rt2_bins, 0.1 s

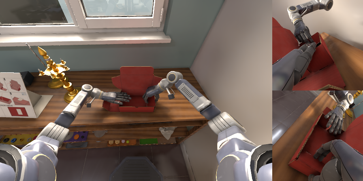R 502 -102 48, 0 -3 -100, 4 100 -3, 40, tips 15 17 124, 24 72 125, 6 74 125, -10 41 66, -21 39 60. L 494 124 2, -10 -48 -87, -3 88 -48, 28, tips 50 -106 75, 27 -143 97, 4 -154 102, -18 -145 97, -40 -124 84. Base. Head 0 50. Camera 108 0 632, 64 0 -77, 0 -100 0

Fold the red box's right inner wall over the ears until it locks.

0 128 127 128 128 128 128 184 128 131 128 128 127 128 128 127 128 128 128 127 128 129 127 128 128 128 128 128 128 178 129 128 128 128 128 128 128 128 128 128 128 128 128 128 128 128 128 128 128 128
